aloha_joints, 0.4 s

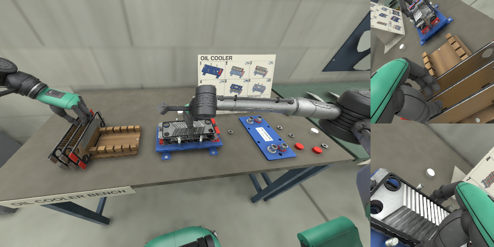R joints 90 53 -87 128 46 -85 83, 471 -127 939, 3 0 -100, 99 -13 3, 81, tips 15 0 125, 24 96 126, 6 96 126, -10 43 56, -22 42 51. L joints 74 40 -45 55 99 -101 -83, 570 280 952, -1 -5 -100, 11 99 -5, 13, tips 15 -33 125, 23 -61 125, 6 -61 126, -10 -40 66, -22 -39 60. Torso joints 240. Base. Head -14 37. Camera 140 -21 1295, 69 -19 -70, -24 -97 3
[1.297, 0.695, -0.777, 0.964, 1.720, -1.767, -1.449, 0.14, 0.015, -0.033, 0.125, 0.023, -0.061, 0.125, 0.006, -0.061, 0.126, -0.010, -0.040, 0.066, -0.022, -0.039, 0.060, 1.564, 0.927, -1.520, 2.231, 0.802, -1.485, 1.456, 0.84, 0.015, 0.000, 0.125, 0.024, 0.096, 0.126, 0.006, 0.096, 0.126, -0.010, 0.043, 0.056, -0.022, 0.042, 0.051, 0.240, 0.000, 0.000, 0.000, -0.243, 0.648]

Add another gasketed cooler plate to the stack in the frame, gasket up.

[1.283, 0.693, -0.777, 0.956, 1.716, -1.757, -1.464, 0.00, 0.015, -0.040, 0.125, 0.024, -0.054, 0.125, 0.006, -0.053, 0.126, -0.010, -0.040, 0.066, -0.021, -0.039, 0.060, 1.513, 0.921, -1.552, 2.217, 0.731, -1.452, 1.477, 0.69, 0.016, 0.016, 0.126, 0.023, 0.089, 0.127, 0.006, 0.086, 0.125, -0.011, 0.042, 0.056, -0.021, 0.041, 0.051, 0.240, 0.000, 0.000, 0.000, -0.242, 0.649]
